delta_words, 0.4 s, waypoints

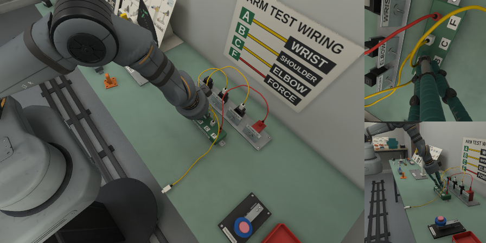R 96 637 385, 35 90 27, 17 22 -96, 19. Base. Camera 706, 1 87 49, 100 -1 0

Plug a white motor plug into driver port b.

R down 10 tipaway 0 close 9 B500500500
